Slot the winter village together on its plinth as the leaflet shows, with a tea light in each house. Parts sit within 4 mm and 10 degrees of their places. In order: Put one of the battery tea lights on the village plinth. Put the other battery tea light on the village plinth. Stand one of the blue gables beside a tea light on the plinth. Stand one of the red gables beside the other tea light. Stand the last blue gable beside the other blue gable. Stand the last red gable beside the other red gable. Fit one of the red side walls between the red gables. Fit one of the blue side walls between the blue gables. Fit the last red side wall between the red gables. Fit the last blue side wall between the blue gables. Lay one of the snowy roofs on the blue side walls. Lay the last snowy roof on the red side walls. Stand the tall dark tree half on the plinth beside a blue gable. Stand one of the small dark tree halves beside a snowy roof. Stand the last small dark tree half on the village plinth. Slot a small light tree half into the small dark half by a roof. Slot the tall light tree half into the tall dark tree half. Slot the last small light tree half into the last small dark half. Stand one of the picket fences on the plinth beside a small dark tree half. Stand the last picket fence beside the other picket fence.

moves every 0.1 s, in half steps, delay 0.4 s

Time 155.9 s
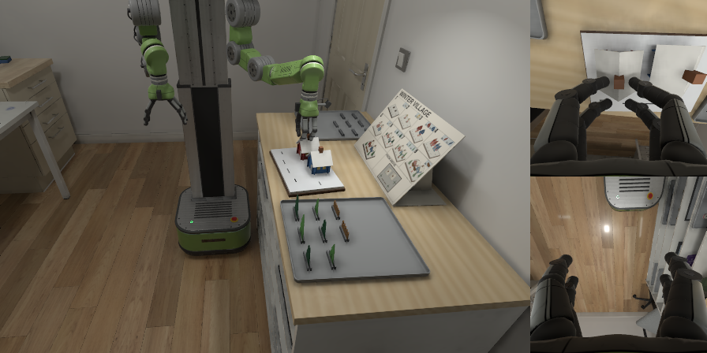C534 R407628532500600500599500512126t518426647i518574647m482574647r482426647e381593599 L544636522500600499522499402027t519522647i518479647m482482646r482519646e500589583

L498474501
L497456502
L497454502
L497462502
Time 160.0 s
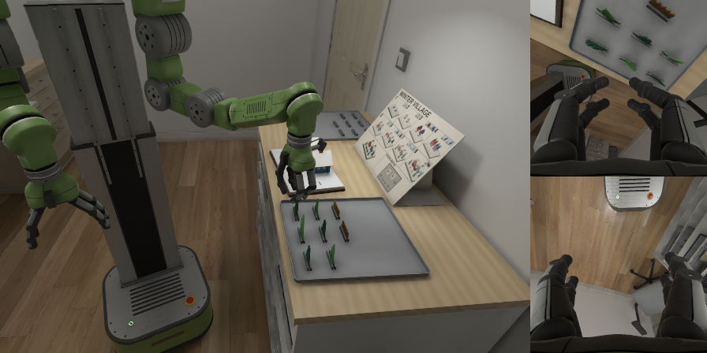C534 R394628377500600500589500545126t518426647i518574647m482574647r482426647e347593434 L526626415500600499554499416028t519522646i518478647m482478646r482522646e464583459

B506496503
hold
hold
hold
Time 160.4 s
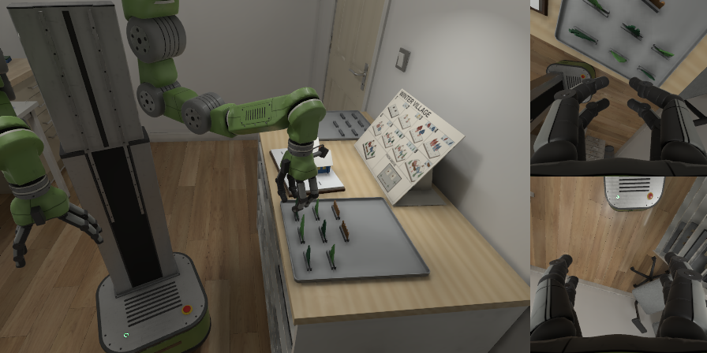C534 R394628367500600500588500547126t518426647i518574647m482574647r482426647e346593421 L526626407500600499555499417028t519522646i518478647m482478646r482522646e463583449

hold
hold
hold
hold
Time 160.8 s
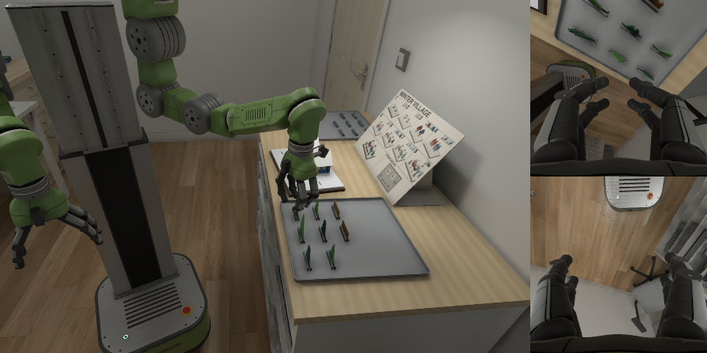C534 R395628366500600500588500547126t518426647i518574647m482574647r482426647e346593419 L526626407500600499556499417028t519522646i518478647m482478646r482522646e463583448

hold
hold
L499500510500492500500
L501504516500482500500
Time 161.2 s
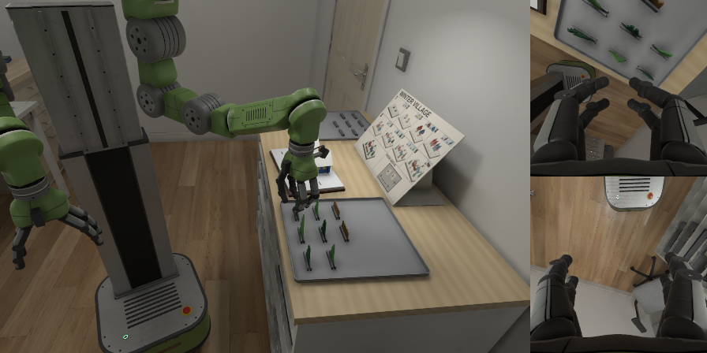C534 R395628366500600500588500547126t518426647i518574647m482574647r482426647e347593419 L526626407500600499556499417028t519522646i518478647m482478646r482522646e463583447

L503508522500472500500
L505510526500466500500
L505510530500464500500
L504508531500464500500
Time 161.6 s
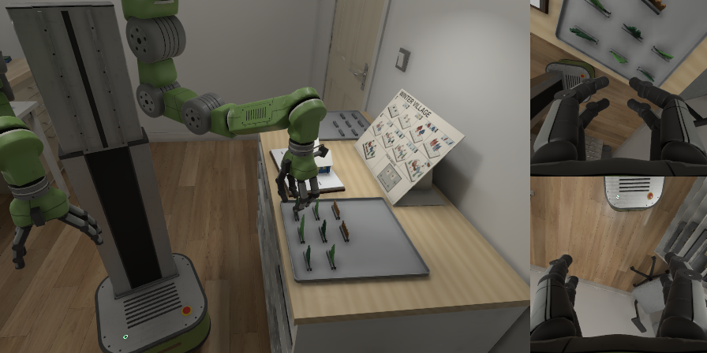C534 R395628366500600500588500547126t518426647i518574647m482574647r482426647e347593419 L526626408500600499559499419028t519522646i518478647m482478646r482522646e463584448

L504510531500462500500
L504512531500462500500
L505510530500464500500
L505508530501464502500
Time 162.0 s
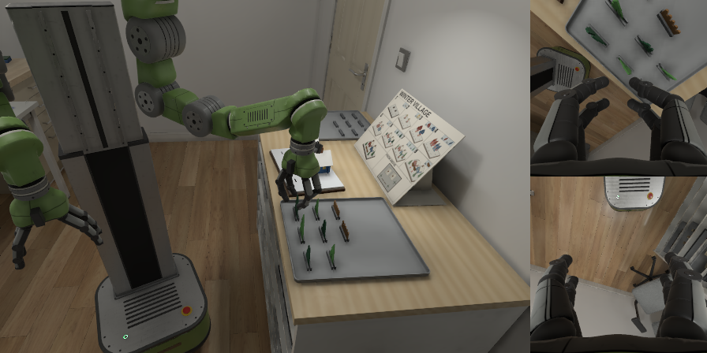C534 R395628366500600500588500547126t518426647i518574647m482574647r482426647e347593419 L528628414501600499577499437028t519522646i518478647m482478646r482522646e463586450

L505508530501462502500
L504510531500462500500
L504510531500464500500
L505510530500464500500
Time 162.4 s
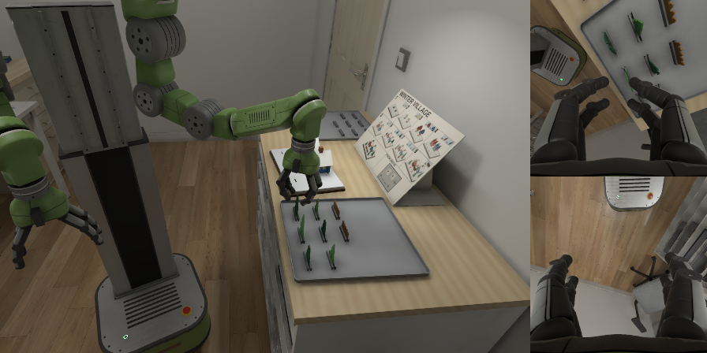C534 R395628366500600500588500547126t518426647i518574647m482574647r482426647e347593419 L529631419500600499591499458028t519522646i518478647m482478646r482522646e462590453

L503512527502468499500
L503514522502472499500
L502514518500480500500
L500514512500486500500
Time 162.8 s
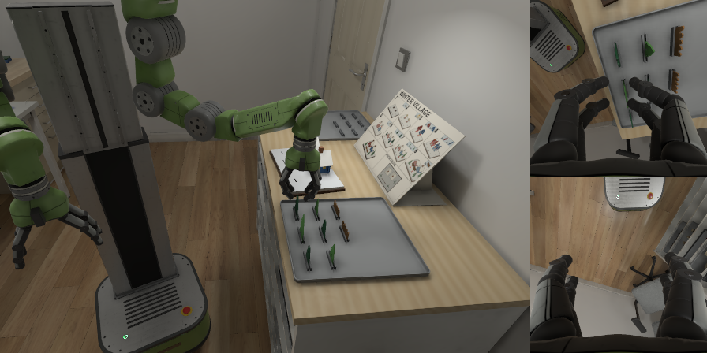C534 R395628366500600500588500547126t518426647i518574647m482574647r482426647e347593419 L531633427500600499599500488028t519522646i518478647m482478646r482522646e462592455

L499506506
L497500502500498500500
hold
L498498501
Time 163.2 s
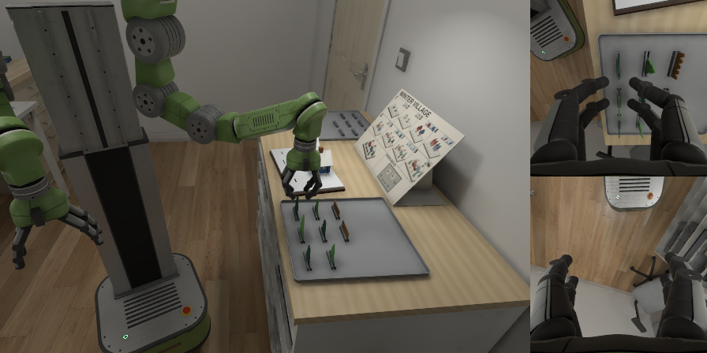C534 R395628366500600500588500547126t518426647i518574647m482574647r482426647e347593419 L532637431500600500600500507028t519522646i518478647m482478646r482522646e462595456

L498502501t500498500i500503499m500502500r500498500
L498522501t500496500i500506499m500504500r500495500
L498544501500498500500t500496500i500505500
L498558501t500496500i500504500m500504500r500495500
L498562501t500496500i500504500m500504500r500495500
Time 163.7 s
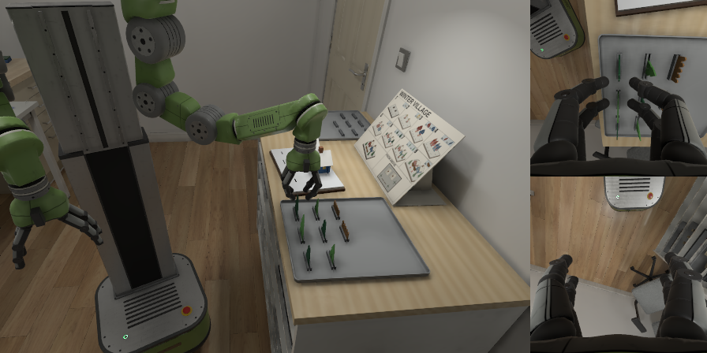C534 R395628366500600500588500547126t518426647i518574647m482574647r482426647e347593419 L532637431500600500600500509028t519522646i518478647m482478646r482522646e462596457

L498550501t500496500i500505500m500504500r500495500
L498534501t500496500m500504500r500495500
L498518501t500496500i500504500m500504500r500495500
Lt500496500i500505500m500504500r500495500
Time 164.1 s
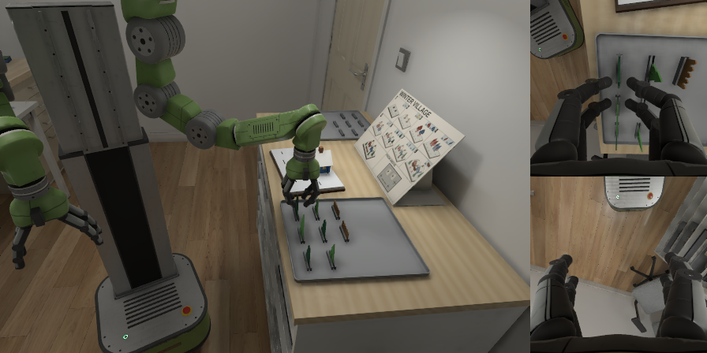C534 R395628366500600500588500547126t518426647i518574647m482574647r482426647e347593419 L532644431500600500600500510020t519518646i518483646m482482646r482518646e462601457

Lt500496500i500505500m500504500r500495500
Lt500496500i500505500m500504500r500495500
Lt500496500i500505500m500504500r500495500
Lt500498500i500501500m500504500
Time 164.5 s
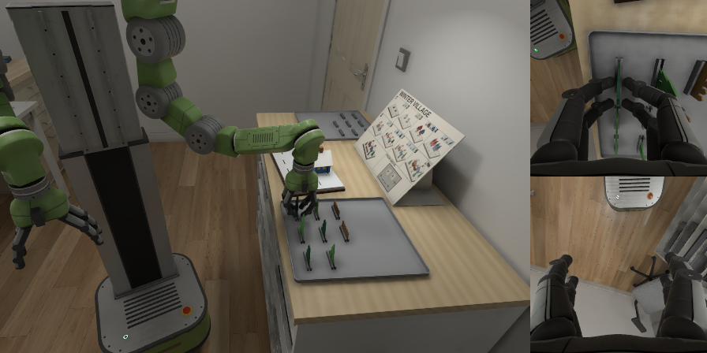C534 R395628366500600500588500547126t518426647i518574647m482574647r482426647e347593419 L532654431500600500600500510009t519513646i518488646m482486646r482512647e461604457

Lt500501500m500504501
Lt500499499i500502499m500502500
L497496502t500489495i500516492m500513493r500485492
L497486502t500480490i500528484m500525484r500473483
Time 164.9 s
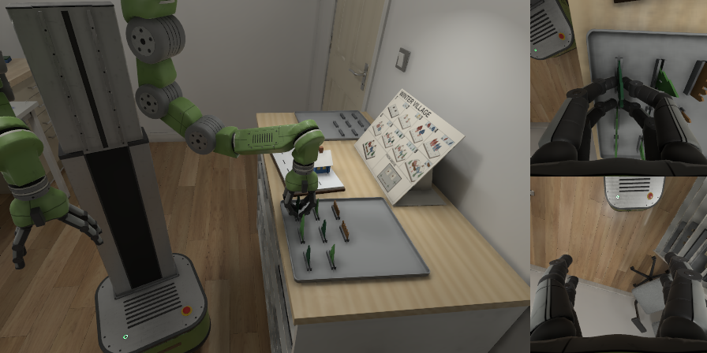C534 R395628366500600500588500547126t518426647i518574647m482574647r482426647e347593419 L532654431500600500600500510001t519509647i518492647m482491646r482507647e461604457

L498472501t500474485i500536476m500533476r500465475
L502456506501500497500m500532478
L507446517501498497500
L522442541501496497500i500534477
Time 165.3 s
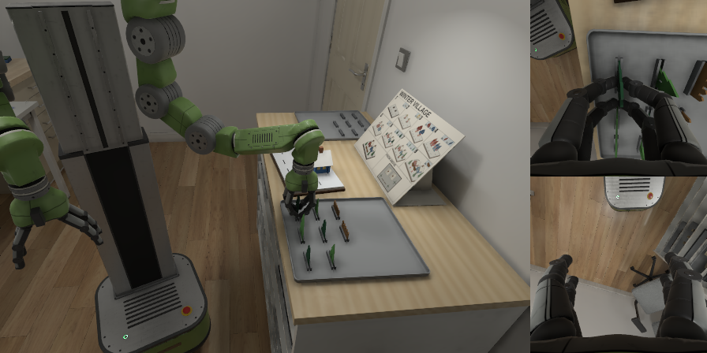C534 R395628366500600500588500547126t518426647i518574647m482574647r482426647e347593419 L532654431500600500600500510000t519508646i518493647m482493647r482505647e461604457

L538446566501494497500r500467477
L549468582501492497500
L555494591500492500500
L557512594501492497500
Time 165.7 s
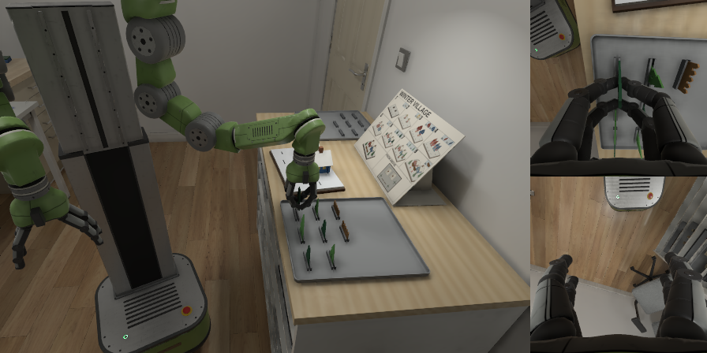C534 R395628366500600500588500547126t518426647i518574647m482574647r482426647e347593419 L533647432501600500600499510000t519507646i518494646m482494645r482504646e461601457

L553520592501492497500
L546524580501492497500
L537524564501494494500
L523526542
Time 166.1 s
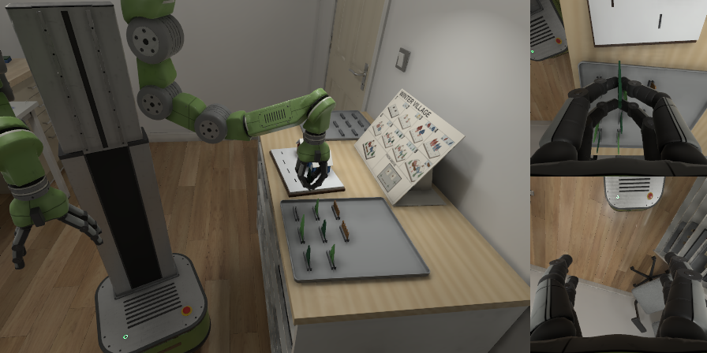C534 R395628366500600500588500547126t518426647i518574647m482574647r482426647e347593419 L543639449502600500599498516000t519507646i518494646m482494645r482504646e469597461

L511524524501498497500
L502516511
L499504503
hold
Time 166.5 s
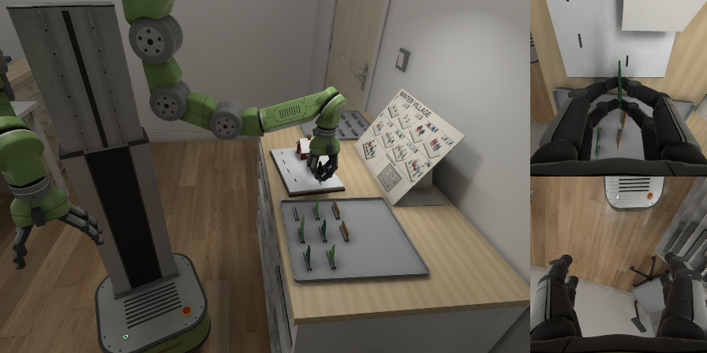C534 R395628366500600500588500547126t518426647i518574647m482574647r482426647e347593419 L554645467504600500598496521000t519507646i518494646m482494645r482504646e476597467

hold
L499502503499500503500
L502504506497502507500
L502506506
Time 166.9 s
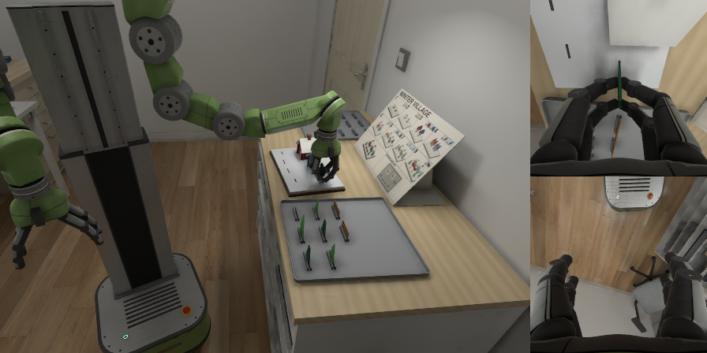C534 R395628366500600500588500547126t518426647i518574647m482574647r482426647e347593419 L556648470505600500597495522000t519507646i518494646m482494645r482504646e477598468

L499506503
L497506502
L496508501
L497510499
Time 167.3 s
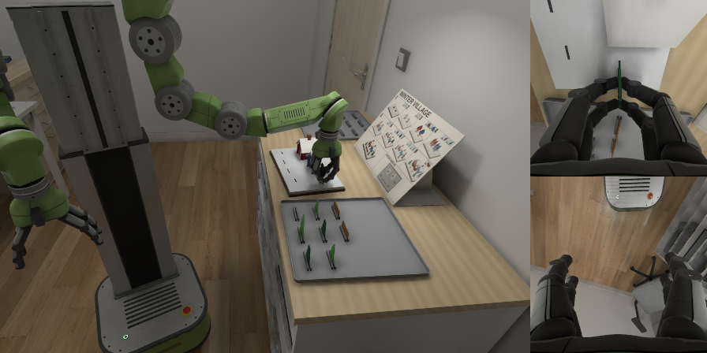C534 R395628366500600500588500547126t518426647i518574647m482574647r482426647e347593419 L557649470502600499598498521000t519507646i518494646m482494645r482504646e479597469

L497512499
hold
hold
L497498499
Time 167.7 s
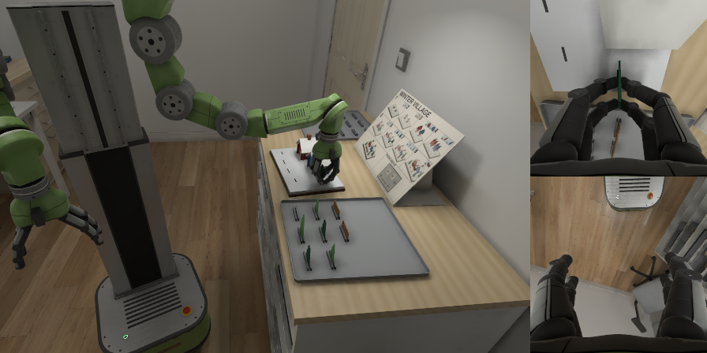C534 R395628366500600500588500547126t518426647i518574647m482574647r482426647e347593419 L557651471502600499598498521000t519506646i518494646m482494645r482504646e479597469

L497486499
L498486501
hold
hold
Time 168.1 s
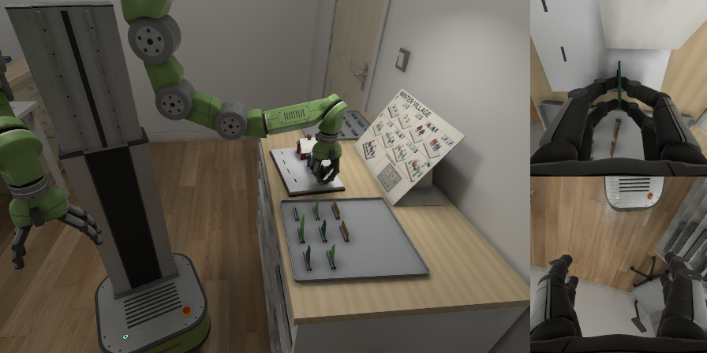C534 R395628366500600500588500547126t518426647i518574647m482574647r482426647e347593419 L557651471502600499598498521000t519506646i518494646m482494645r482504646e479598469

hold
hold
L496498501498500501500
L496500501498500504500
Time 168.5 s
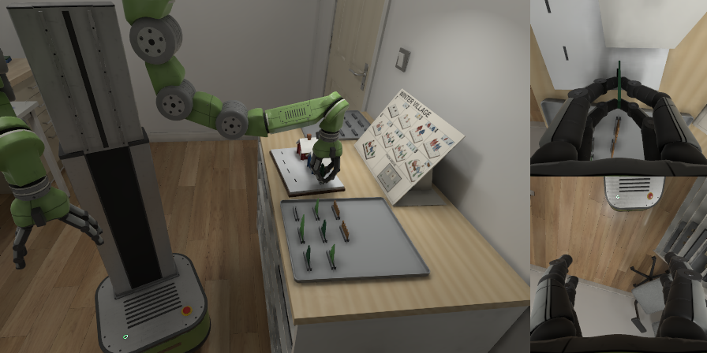C534 R395628366500600500588500547126t518426647i518574647m482574647r482426647e347593419 L557649471502600499598499521000t519506646i518494646m482494645r482504646e479597469

hold
L497502502
L496506501
L496510501
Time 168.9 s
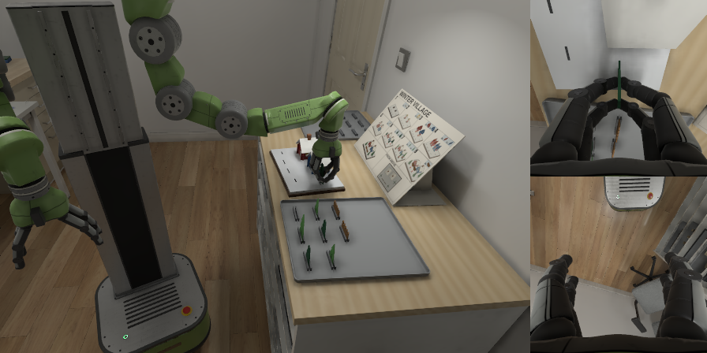C534 R395628366500600500588500547126t518426647i518574647m482574647r482426647e347593419 L557649471501600498598499521000t519506646i518494646m482494645r482504646e479597469

L497510499
L498512501
hold
hold
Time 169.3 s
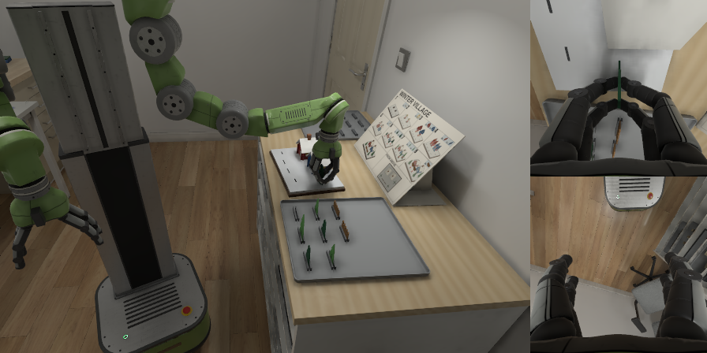C534 R395628366500600500588500547126t518426647i518574647m482574647r482426647e347593419 L556651471500600498598501521000t519506646i518494646m482494645r482504646e480597469

L496498501
L496486501
L498486501
L498490501
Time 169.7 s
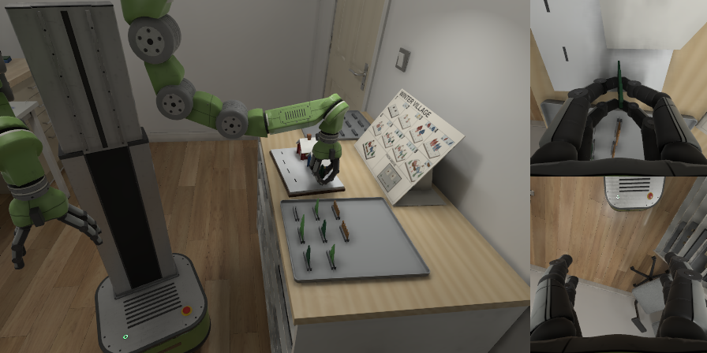C534 R395628366500600500588500547126t518426647i518574647m482574647r482426647e347593419 L557651471500600498598500521000t519506646i518494646m482494645r482504646e480597469

hold
hold
L497500499
L498504501501502497500
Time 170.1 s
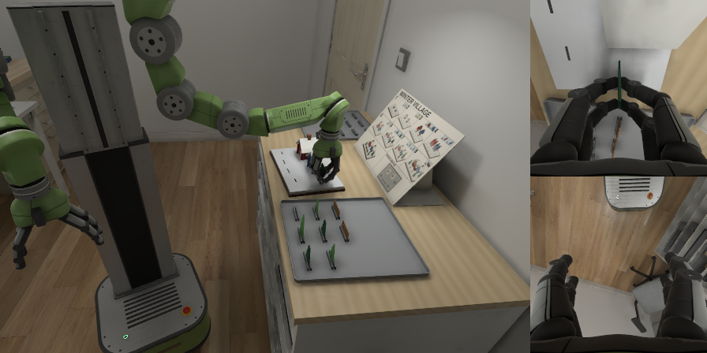C534 R395628366500600500588500547126t518426647i518574647m482574647r482426647e347593419 L557650471500600498598501521000t519506646i518494646m482494645r482504646e480596469

L498506501
L498508501
L498510501
L496512501
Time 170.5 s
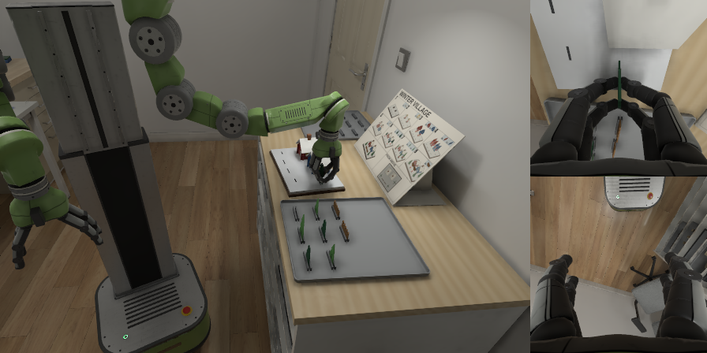C534 R395628366500600500588500547126t518426647i518574647m482574647r482426647e347593419 L556650471500600498598500521000t519506646i518494646m482494645r482504646e480596469

hold
hold
L498498501
hold
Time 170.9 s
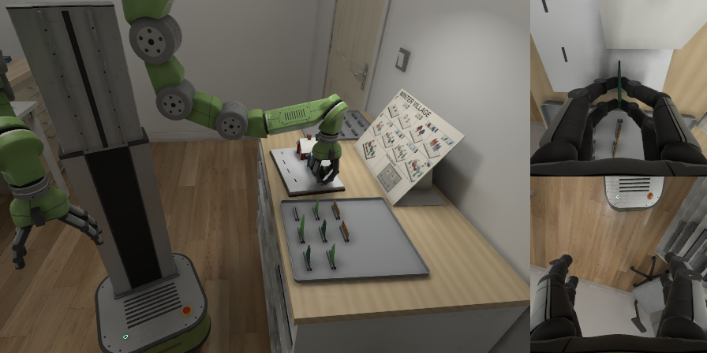C534 R395628366500600500588500547126t518426647i518574647m482574647r482426647e347593419 L556652471501600498598499520000t519506646i518494646m482494645r482504646e479598469

Lt500482490i500527484m500525485r500474484
Lt500494497i500510496m500509496r500490496
Lt500501500i500499500m500499500r500501500
Lt500501500i500499500m500499500r500501500
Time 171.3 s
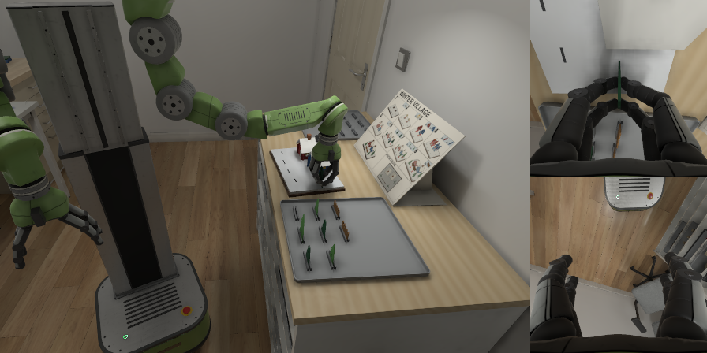C534 R395628366500600500588500547126t518426647i518574647m482574647r482426647e347593419 L556653471501600498598499520000t519506646i518494646m482494645r482504646e479598469

Lt500501500i500498500m500499500r500502500
Lt500502499i500498499m500499499r500502499
Lt500506500i500494500m500495500r500507500
Lt500512500i500487499m500489500r500513500
Lt500511501i500488500m500488501r500514501
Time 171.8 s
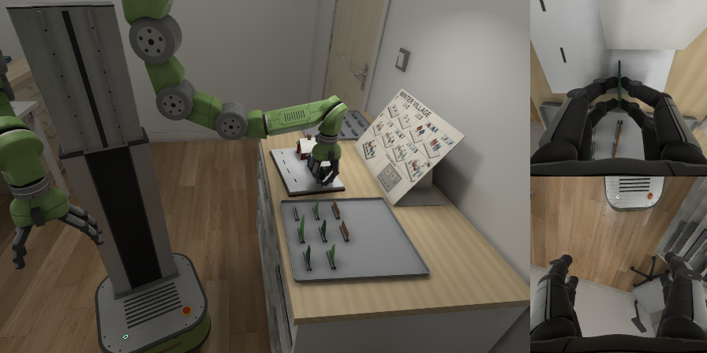C534 R395628366500600500588500547126t518426647i518574647m482574647r482426647e347593419 L556653471501600498598499520000t519509646i518492647m482492646r482506646e479598469

Lm500490501
hold
hold
hold
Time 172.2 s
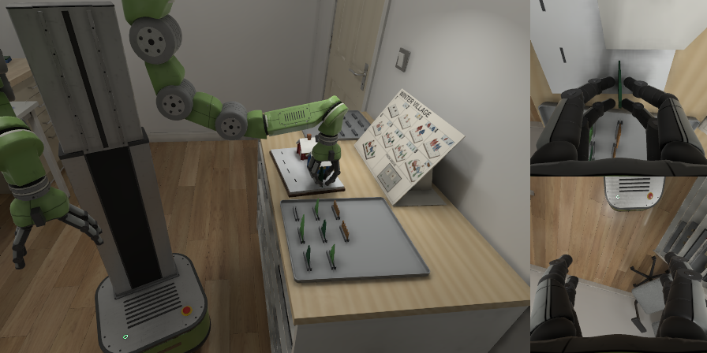C534 R395628366500600500588500547126t518426647i518574647m482574647r482426647e347593419 L556653471501600498598499520017t519517646i518484646m482486646r482514646e479598469

L498496501
L498492501
L496472501
L496448501
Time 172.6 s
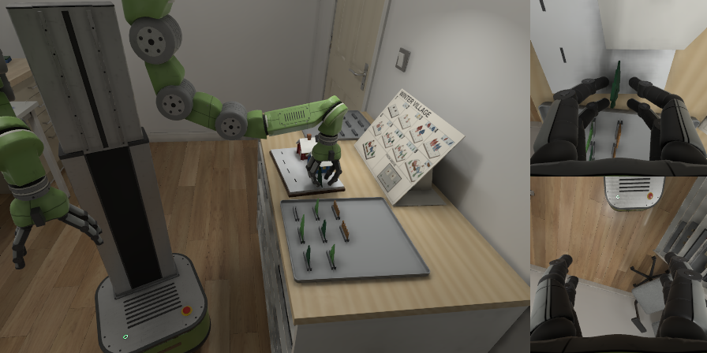C534 R395628366500600500588500547126t518426647i518574647m482574647r482426647e347593419 L556653471501600498598499520027t519522647i518478646m482478647r482522647e479598469

L497418495
L495408484
L492436448501502502500
L489474411501506502500
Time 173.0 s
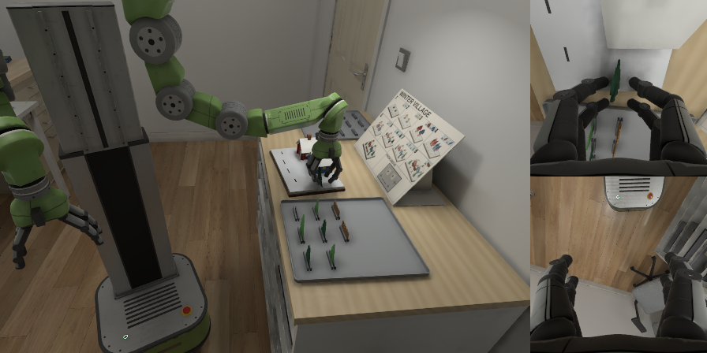C534 R395628366500600500588500547126t518426647i518574647m482574647r482426647e347593419 L556649471501600498598499520027t519522647i518478646m482478647r482522647e479597469

L489498392501506502500
L489508388500506500500
L487512389500506500500
L486512392500506500500
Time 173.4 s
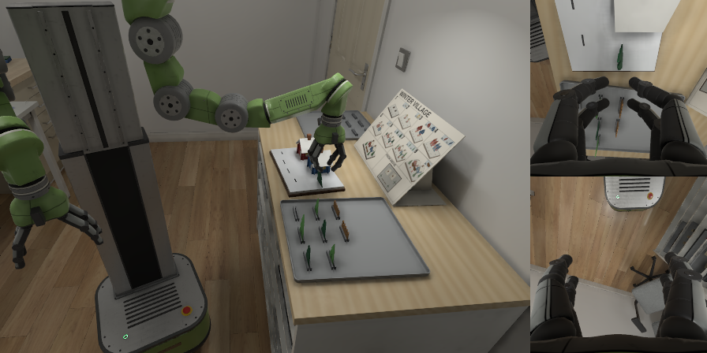C534 R395628366500600500588500547126t518426647i518574647m482574647r482426647e347593419 L555634463501600499598499519028t519522647i518478646m482478647r482522647e480591467

L486510392500506500500
L487510393500506500500
L488510402498506501500
L489512418497506499500
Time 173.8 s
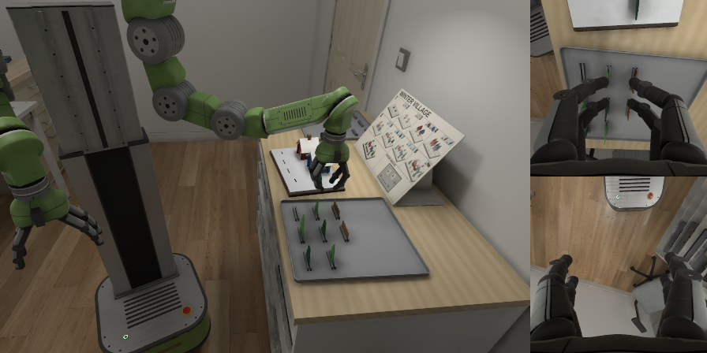C534 R395628366500600500588500547126t518426647i518574647m482574647r482426647e347593419 L553636438500600500599500515028t519522647i518478646m482478647r482522647e480592457

L491514443
L494516466
L495510484
hold
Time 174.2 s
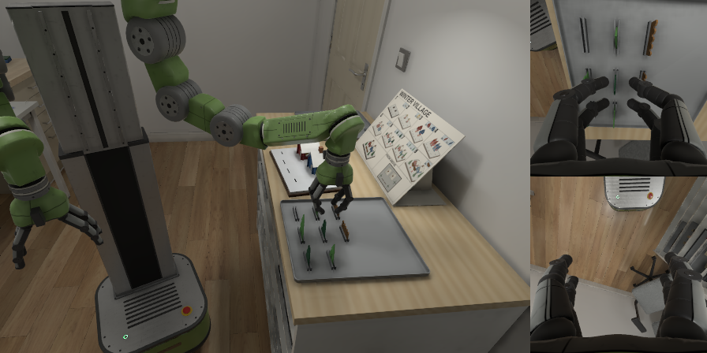C534 R395628366500600500588500547126t518426647i518574647m482574647r482426647e347593419 L551639416500600501600500510028t519522647i518478646m482478647r482522647e482591447

hold
hold
L498516501t500497500i500502500m500503500r500497500
L498536501t500495500i500504500m500505500r500494500
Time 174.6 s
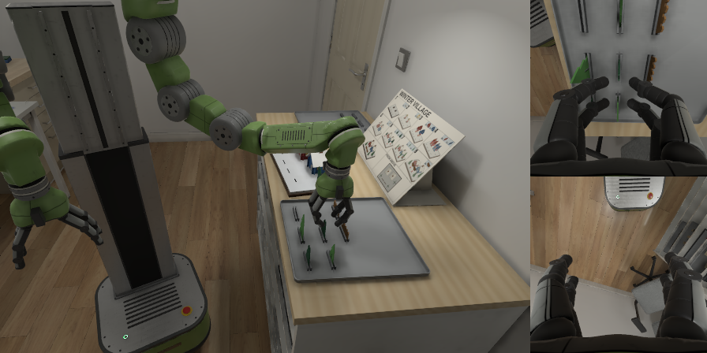C534 R395628366500600500588500547126t518426647i518574647m482574647r482426647e346593419 L550642409500600500600500509028t519522647i518478646m482478647r482522647e482592443

L497548499t500495500
L498550501t500495500i500504501m500505500r500494500
L497542502t500495500i500504501m500505500r500494500
L497528502t500495500i500504500m500505500r500494500
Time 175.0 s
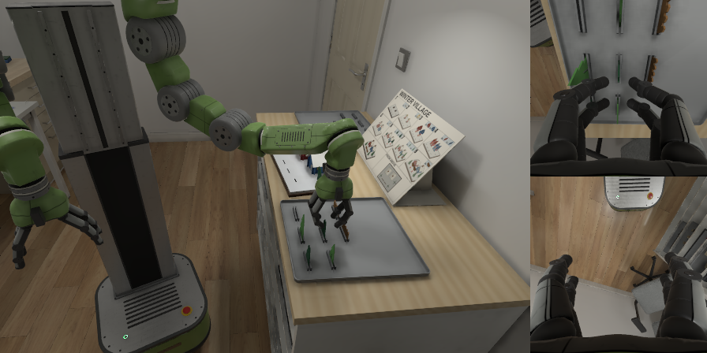C534 R395628366500600500588500547126t518426647i518574647m482574647r482426647e347593419 L550643409500600500600500509027t519521647i518478646m482479647r482521647e482593443

Lt500495500i500506500m500505500r500494500
Lt500495500i500506500m500505500r500494500
L497498499t500495500i500505500m500505500r500494500
Lt500495500i500506500m500505500r500494500
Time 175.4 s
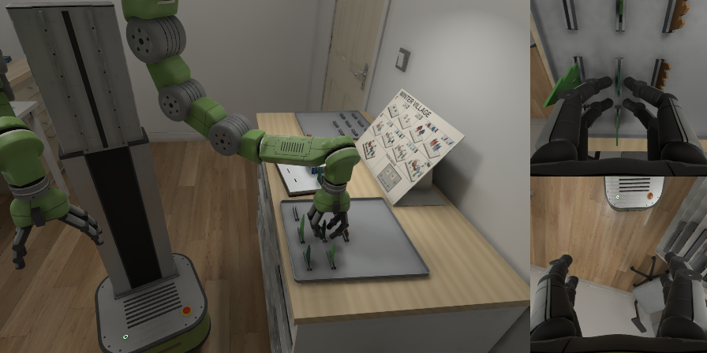C534 R395628366500600500588500547126t518426647i518574647m482574647r482426647e347593419 L550655409500600500600500509015t519514647i518483647m482485647r482514647e481597443

Lt500495500i500506500m500505500
Lt500499499i500502499m500503499r500498499
Lt500491495i500515492m500514493r500485492
Lt500482489i500527483m500526484r500473483
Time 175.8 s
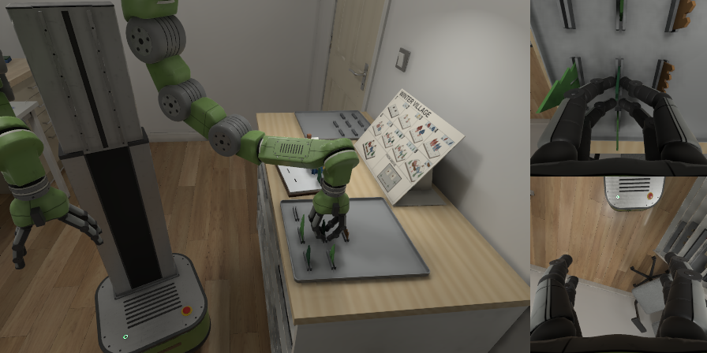C534 R395628366500600500588500547126t518426647i518574647m482574647r482426647e347593419 L550656409500600500600500509003t519508647i518489647m482491647r482507647e481597444

L497496502t500475484i500535476m500534476r500465474
L497486502t500476485i500533478m500533477r500466476
L498472501
L498454501t500477486m500532478
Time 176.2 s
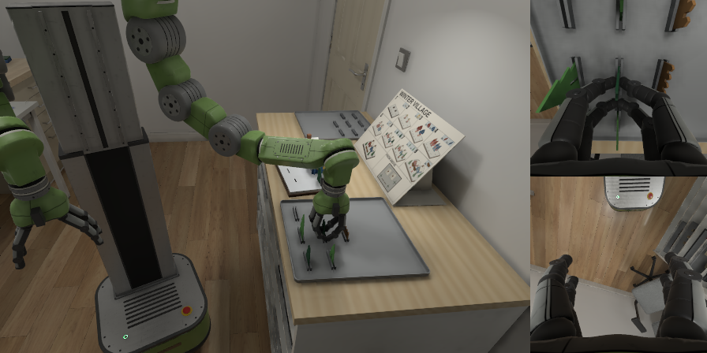C534 R395628366500600500588500547126t518426647i518574647m482574647r482426647e347593419 L550656409500600500600500509000t519506646i518492646m482493646r482505647e481597443

L496442505502496499500
L493440522502484499500
L486446538500472500500
L488458547500466500500
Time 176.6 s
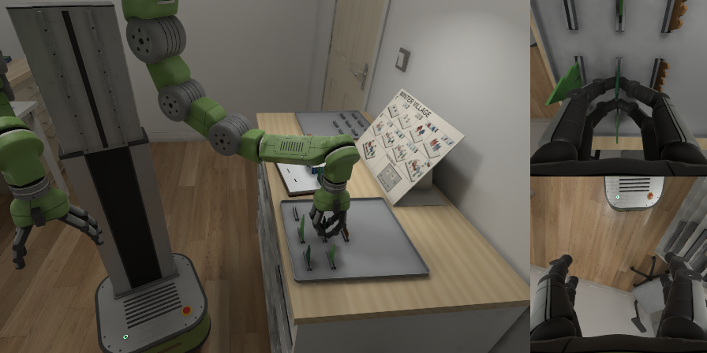C534 R395628366500600500588500547126t518426647i518574647m482574647r482426647e347593419 L550652409500600500600500509000t519505645i518493646m482494645r482504646e481597444

L487474549501464502500
L487482549501462502500
L487484549500462500500
L487484549502462499500
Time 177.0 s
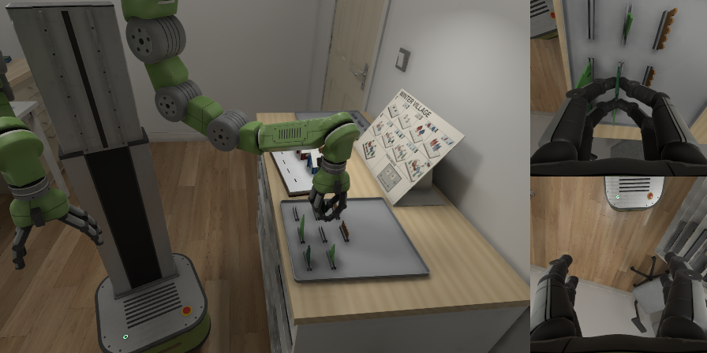C534 R395628366500600500588500547126t518426647i518574647m482574647r482426647e347593419 L549640415501600500597499523000t519505645i518493646m482494645r482504646e480594445

Re502502499 L485486550502462499500e483496521
L485488550500462500500
L485492550500462500500
L487496549500464500500
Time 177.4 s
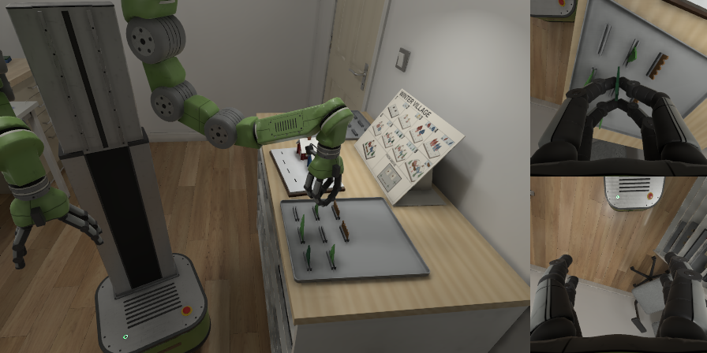C534 R395628366500600500588500547126t518426647i518574647m482574647r482426647e347593419 L547636425501600500587499550000t519505645i518493646m482494645r482504646e477595450

L486496548500464500500
L487498549500462500500
L487498549500462500500
L487498549500462500500
